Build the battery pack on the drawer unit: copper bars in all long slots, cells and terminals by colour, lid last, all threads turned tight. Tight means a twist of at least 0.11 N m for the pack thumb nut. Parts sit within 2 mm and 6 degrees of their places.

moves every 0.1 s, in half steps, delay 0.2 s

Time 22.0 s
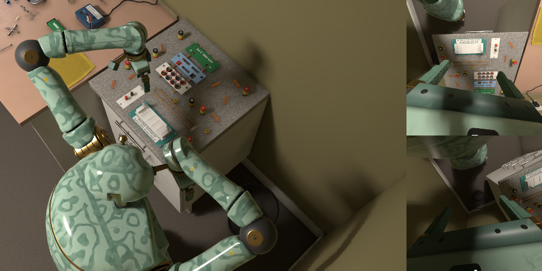C563 R493808364500600500454500589110e542757312 L456804458501600500453500588110e387744434

hold
R500498500
R500496504504498500500
R501492512508496501500
R504484520512494503500e501492488 L498498498
R504476528518492502500e498484482
R505468534524490502500e500484478
R508458542530488503500e502486474
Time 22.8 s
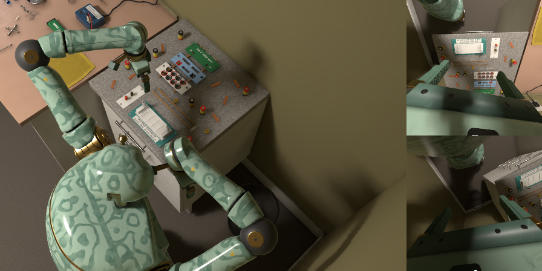C563 R494807366499600506452495587110e543757311 L456804458501600500453500588110e387744434

R510448549536484503500e501482466
R513434553542482500500e499480464
R513418555546480498500e499478460
R513400555552478496500e496476456
R513382553557478491500e496476450
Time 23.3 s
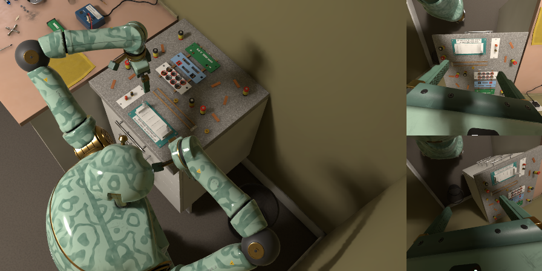C563 R496794378495594534441469575110e542752303 L456804458501600500453500588110e387744434

R512362547565476488500e492476449
R509342535569474484500e491476439
R508320519575474480500e489478437
R502298500580476473500e489482437
R494272474588478470500e486484433
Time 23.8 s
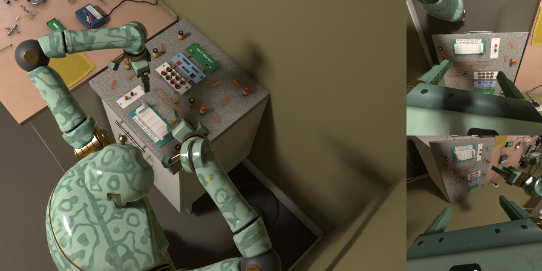C563 R500760391490563577424445535110e540745290 L456804458501600500453500588110e387744434

R481230437598478474500e482484435
R464172379611474485500e483488445
R462138309619470502500e485490463
R482150245618466522500e490494479
R514198198612450543500e497498490
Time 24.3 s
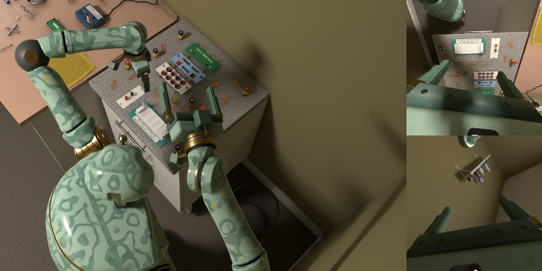C563 R496692379476488596411462474110e536741274 L456804458501600500453500588110e387744434

R533290222587422559500
R529384303557402559500
R521438372540402551500e504502522
R525452391540416549500e496494522
R547458394541428553500e492488523
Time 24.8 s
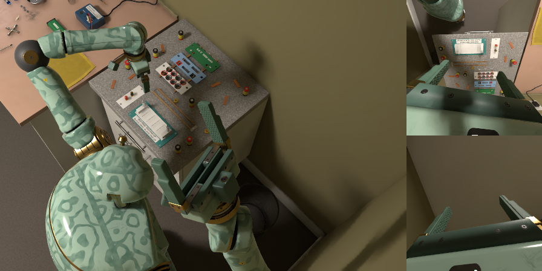C563 R497627312464413534457483411110e536740273 L456803457500600500453500588110e387744434

R572470406537436557500e490486521 L500498498
R589486432529442560500e488488521
R599500461521448562500e486488521
R599516490514452565500e486486519
R595528512506456566500e485486517
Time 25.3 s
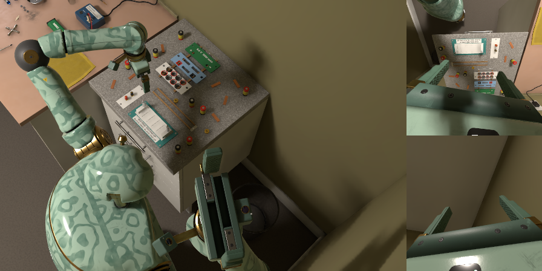C563 R512618286504401487523513404110e534738277 L456804457500600500453500588110e387744434

R583540531495460565500e483486517
R572550546489464561500e483488517
R557558555483470558500e485488517
R541562561476474552500e485488515
R525564560472476547500e485488513
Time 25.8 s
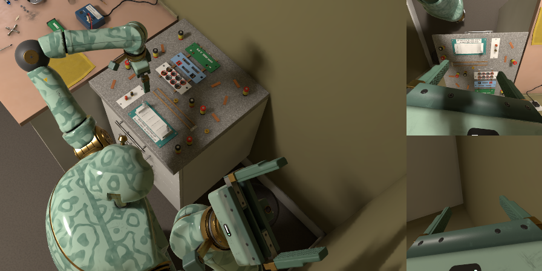C563 R536626288561421497542537417110e530735281 L456804458501600500453500588110e387744434

R515562555469480541500e485490513
R506560550467484535500e485490513
R498556542466486529500e485490511
R493552535466488523500e487492509
R490544527467490519500e487492507
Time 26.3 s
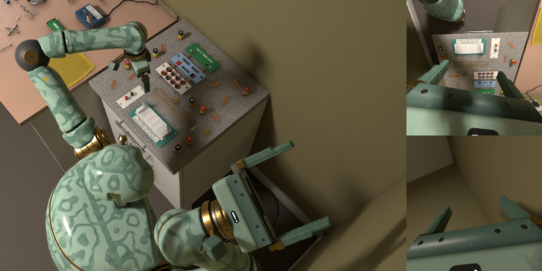C563 R543642303585455527544533416110e527732284 L456804458501600500453500588110e387744434

R490538521471494515500e489492507
R487532517473494510500
R487528515477494508500
R491522509480496506500
R492516505482498504500
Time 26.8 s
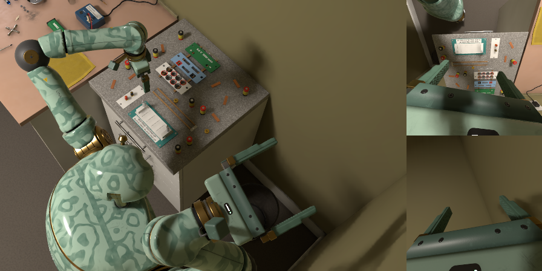C563 R541654310587478543547516413110e524731286 L456804458501600500453500588110e387744434

R494512504486498501500
R494508504490498501500
hold
hold
hold
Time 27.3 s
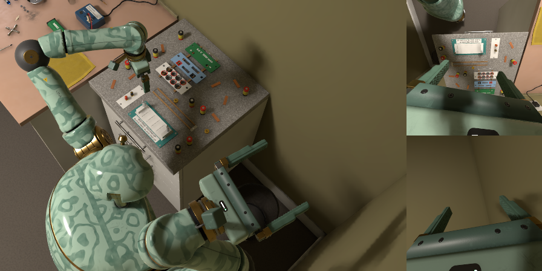C563 R539658312587488548549504413110e523730287 L456804458501600500453500588110e387744434

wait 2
L500500500
L500502502502498498500
L503506506504494496500
R498500498 L505512512506490496500e493514509
L507516515507488493500e491520513
L511520517507484489500e487522513
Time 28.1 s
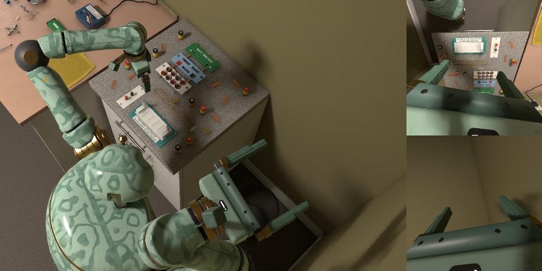C563 R539659313587488548549504413110e523730287 L456804458502600501451500587110e387745434

L514522519509482485500e487526515
L520524520511480483500e486532519
L526526522512478481500e488536521
L534526523512478477500e488540523
L544524520510478471500e488546525
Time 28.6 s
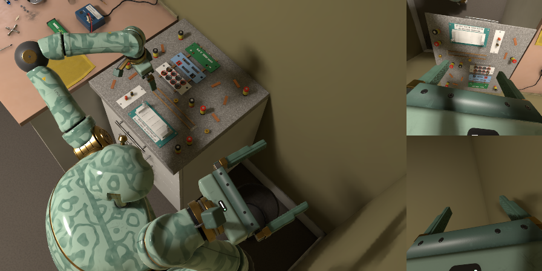C563 R539659312587488549549504413110e523730287 L460810463512599510438500579110e384751438

L553522514509480465500e490550527
L563518507509480459500e492554527
L574510500506482455500e497558530
L585502487502486450500e503562532
L594492472497492446500e511564533
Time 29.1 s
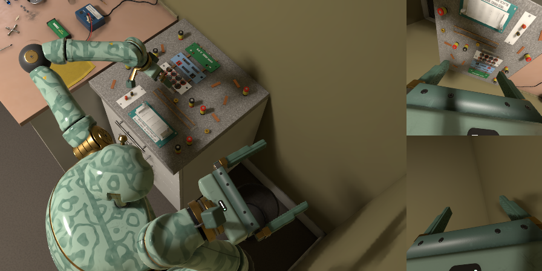C563 R539659312587488549549504413110e523730287 L472816468536591523425513565110e381764445

L599476457495498440500e515564531
L602456447495508436500e518562529
L599434441501520436500e518554527
L594408444514532435500e522550524
L580386447534542433500e524546520
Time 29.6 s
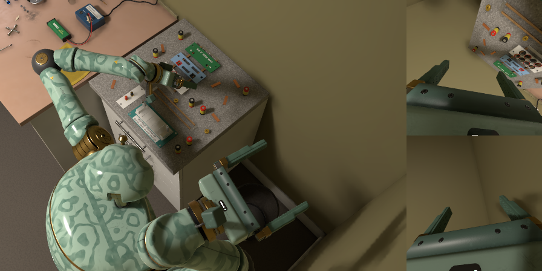C563 R539659312587488549549504413110e523730287 L497812460574563523438551560110e384781454

L564374448555548433500e526538518
L547372440569548434500e530528518
L528380425577548435500e534524517
L512396411585548437500e538524519
L497416396589548438500e544518518
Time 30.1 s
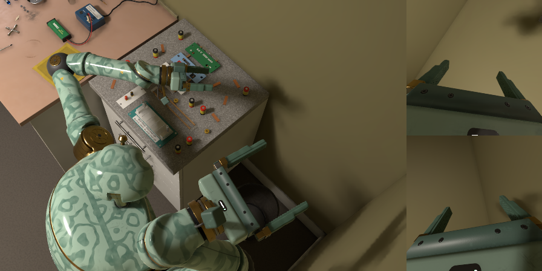C563 R539659313587488549549504413110e523730287 L517783445600505498499542591110e392792459

L485442389589546442500e546508518
L476470384594546446500e548496518
L468500386594546448500e547492514
L463530397594548452500e547486512
L460554413593548456500e545480510
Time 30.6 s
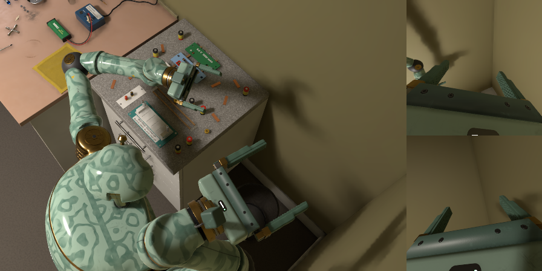C563 R539659312587488548549504413110e523730287 L515765417581477446540454579110e403795464

L462572433591546462500e545472506
L466586457590544468500e541470505
L470592480586544477500e537466505
L472592506583542483500e536464501
L476586526581538489500e530462497
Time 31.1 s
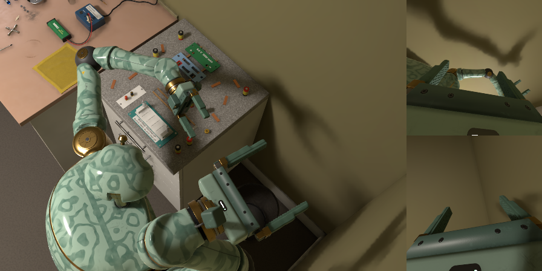C563 R539659312587488548549504413110e523730287 L506781396545517412529404497110e414790466

L480578544578534493500e526460496
L483566558572530498500e523454492
L484552568566526502500e517454491
L484536572561520507500
L484524574557516509500
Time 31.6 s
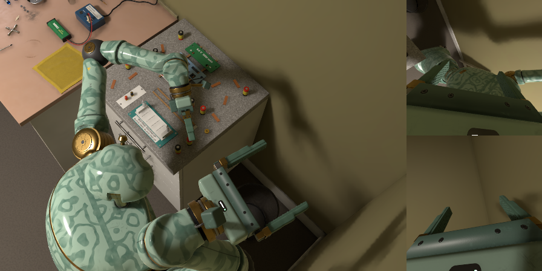C563 R539659312587488548549504413110e523730287 L500803404521572434506431428110e422779465

L486512571551512510500
L486504565545508510500
L487498559539506509500
L488492551533504509500
L488490543527502508500
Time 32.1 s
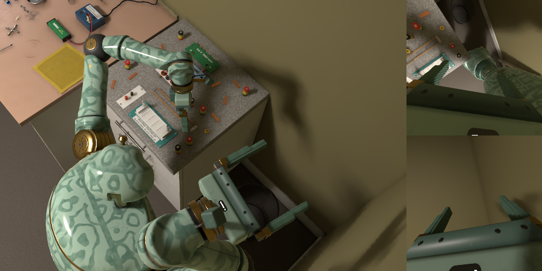C563 R539659312587488548549504413110e523730287 L496809423508596474497474403110e425770463

L489490535523500506500
L492492527516500505500
L493492517510500505500
L497494510506500503500
L498498504
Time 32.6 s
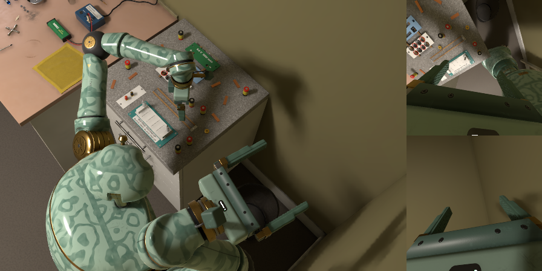C563 R539659312587488548549504413110e523730287 L493807435501600497496497400110e425765460

hold
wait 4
L498498498
hold
hold
hold
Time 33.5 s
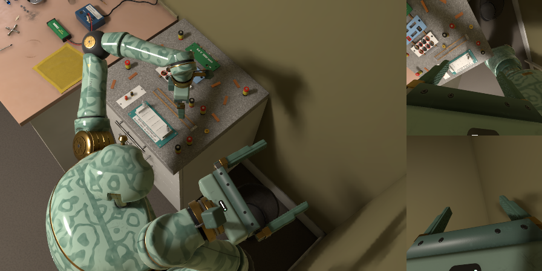C563 R539659312587488548549504413110e523730287 L492806436500600500496500400110e426764460

R500502500 L500502500
R504512502e505512492 L502514500e506520505
R506528503e507526487 L502528500e511544511
R508542503498500502500e509538487 L502542500e513562515
R506550501e513542485 L502550502e513568517
R500554500e519544482 L500554500e513568517
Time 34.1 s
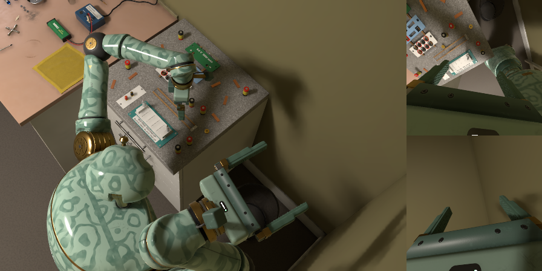C563 R539662313587488548549504413110e524733286 L493810436500600500496500400110e427768461

R500548498e515542485 L500548498e513562515
R500542500e507538489 L500542500500500502500e513556513
R500538500e503536494 L500540500e511554511
R498538500e503536494 L500538500e511554511
R498540498e505538492 L498540498e509556513
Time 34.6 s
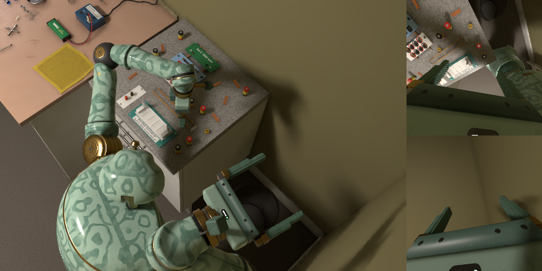C563 R541675314587489548549504413110e528744282 L493823436499600500497500400110e430786465

R496542496e506538499 L498542498e509558513
R496540498e508538523 L500540498e509556513
R494536499e506536548 L498536500e511554511
R494534499e501534562 L496534500500500498500e511554511
R500528500e497532556 L496526498e511550511
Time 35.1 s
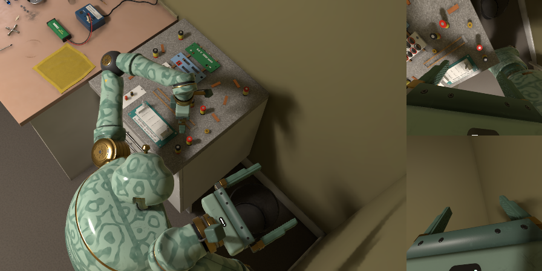C563 R541687313587489549549504413110e529754283 L493834436499600500497500400110e433801469

R504516502e497522532 Le511532507
L498500496
hold
hold
hold
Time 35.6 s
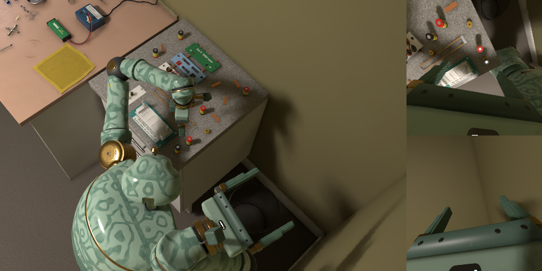C563 R541693314587490549549504413110e529760294 L493839436500600500497500400110e435811471

L498502502
L489502513500496500500
L478506528500492500460
L460516552500484500460
L442526575500476500460
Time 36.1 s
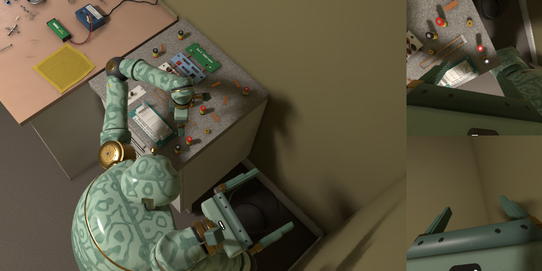C563 R541693313587490549549504413110e529760293 L492840437500600500498500400110e434811471

L427532590502470500460
L420532599502468500472
L420532603502468502500
L420532603500466502500
L420534601500466502500
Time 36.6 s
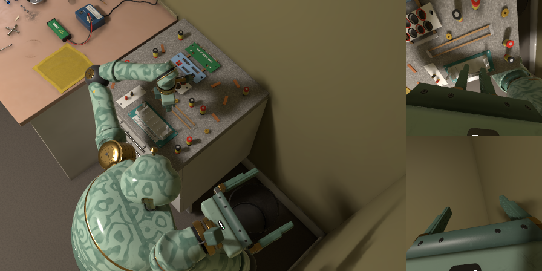C563 R541693314587490549549504413110e529760293 L476846457501600500520499402025e412823469

Re500500498 L420534601502468502500e437518465
L420532603502468502500e445498465
L418530603502466502500e453488468
L420532603504466500500e466484475
L424534601504468500500e479484484
